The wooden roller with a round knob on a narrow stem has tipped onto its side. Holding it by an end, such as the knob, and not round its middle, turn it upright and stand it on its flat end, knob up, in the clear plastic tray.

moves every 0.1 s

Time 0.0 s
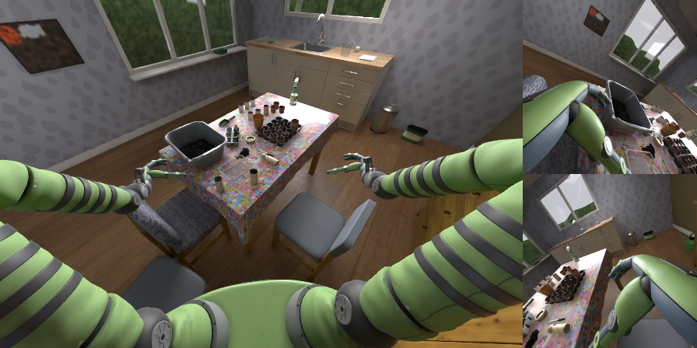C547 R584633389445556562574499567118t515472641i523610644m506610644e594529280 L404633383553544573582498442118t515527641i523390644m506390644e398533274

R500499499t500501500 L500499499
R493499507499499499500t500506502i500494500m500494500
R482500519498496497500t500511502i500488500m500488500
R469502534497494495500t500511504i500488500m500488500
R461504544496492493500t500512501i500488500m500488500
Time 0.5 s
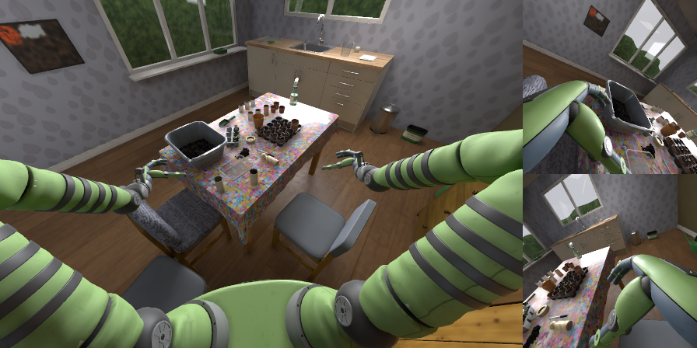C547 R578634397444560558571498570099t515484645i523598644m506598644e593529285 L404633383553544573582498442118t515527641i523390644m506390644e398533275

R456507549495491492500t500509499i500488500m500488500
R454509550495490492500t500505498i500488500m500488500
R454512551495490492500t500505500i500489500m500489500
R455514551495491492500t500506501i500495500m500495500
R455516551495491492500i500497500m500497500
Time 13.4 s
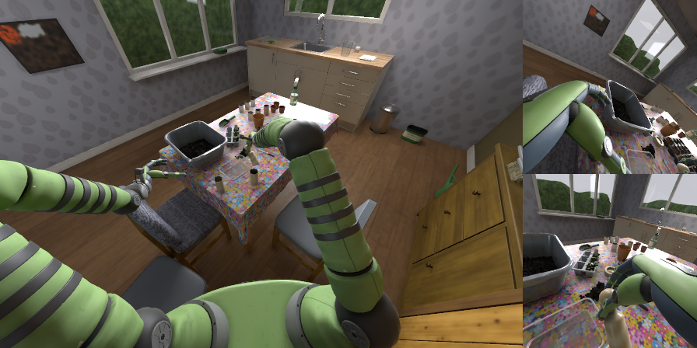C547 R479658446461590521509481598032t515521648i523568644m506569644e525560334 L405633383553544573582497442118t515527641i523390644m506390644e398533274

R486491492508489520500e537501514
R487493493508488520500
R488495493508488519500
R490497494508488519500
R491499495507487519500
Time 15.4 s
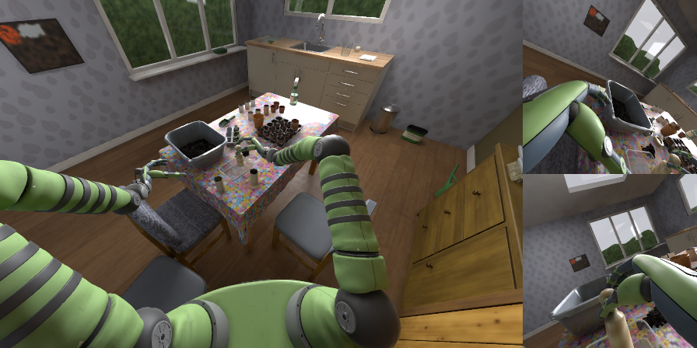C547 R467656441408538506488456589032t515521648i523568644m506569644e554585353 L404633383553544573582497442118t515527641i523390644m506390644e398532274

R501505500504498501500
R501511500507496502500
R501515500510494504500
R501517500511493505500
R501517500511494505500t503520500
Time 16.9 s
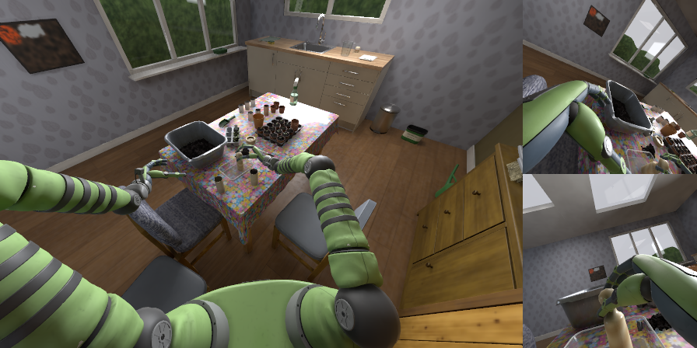C547 R467669442404529502482434573030t517523649i524568644m506568644e552610359 L404633383553544573582497442118t515527641i523390644m506390644e398533274

hold
hold
R500502499t500510500i499488497m500495499
R500502500t500500501i500499500m500499500
R500501500t500499500i500501500m500501500
R500500501t500498500i499501499m500501499
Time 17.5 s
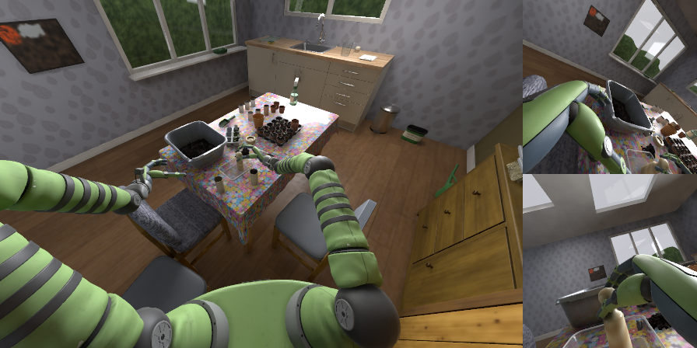C547 R467669442404529502482435573036t517520648i524571645m506570645e552611359 L404633383553544573582497442118t515527641i523390644m506390644e398533274

R501497501t500498499i499501499m500502499
R503495502t500497500i500501500m500503500
R510493501t499488499i500507500m500508500
R518490500t499479497i500512499m500512499
R530483498t499479496i500515499m500515499
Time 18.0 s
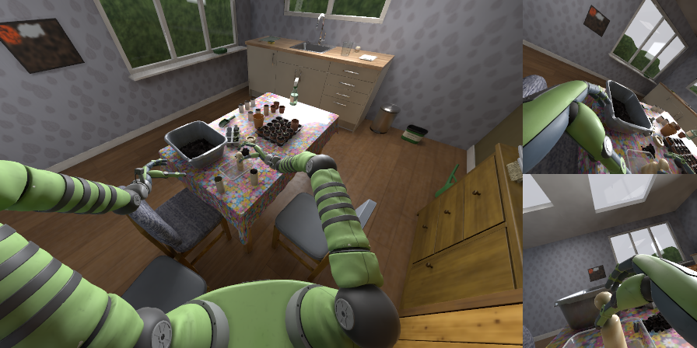C547 R470667443404529502482435574064t516503646i523581644m506581644e553609359 L405633383553544573582497442118t515527641i523390644m506390644e398532274

R538475497t499482496i500515500m500516500
R544466497t500486500i500515500m500516500
R543461496t500483499i500516500m500516500e521463492
R538459496t500483497i500516500m500516500e518464491
R531461496t500486496
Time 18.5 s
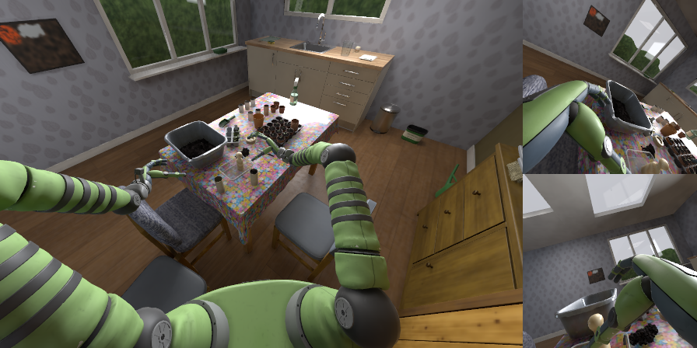C547 R487653442404529502482435574116t515477643i523608644m506608644e563595356 L404633383553544573582497442118t515527641i523390644m506390644e398532274

R523467497
R517474497
R510484498
hold
R502497499
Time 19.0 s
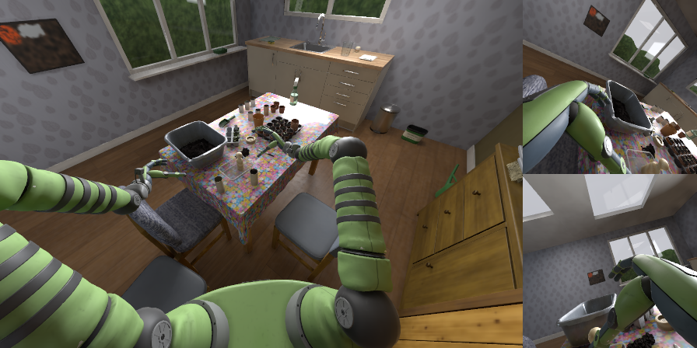C547 R493645442404529502482435574118t515472641i523610644m506610644e567587353 L404633383553544573582497442118t515527641i523390644m506390644e398532274

hold
hold
hold
hold
hold
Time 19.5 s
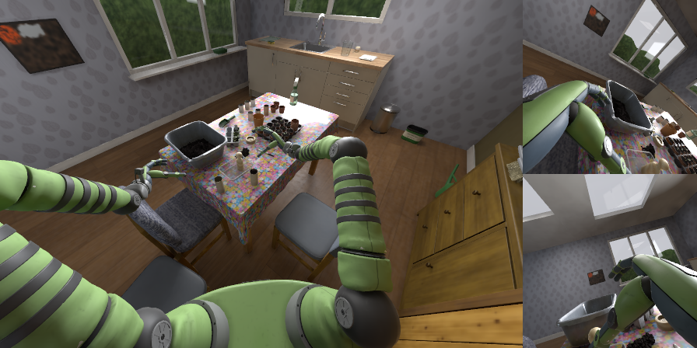C547 R493645441404529502482435574118t515472641i523610644m506610644e567587353 L404633383553544573582497442118t515527641i523390644m506390644e398533274

hold
hold
hold
hold
hold
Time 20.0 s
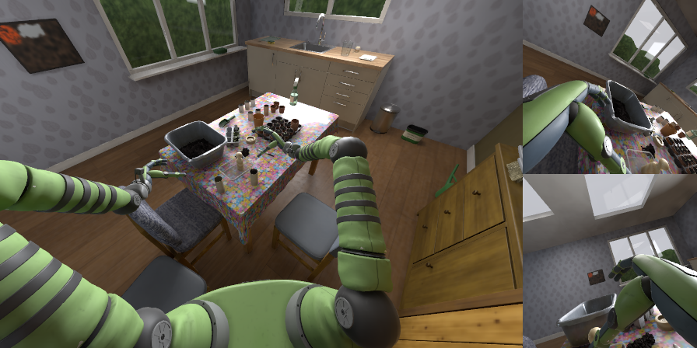C547 R493645441404529502482435574118t515472641i523610644m506610644e567587353 L404633383553544573582497442118t515527641i523390644m506390644e398533274

done
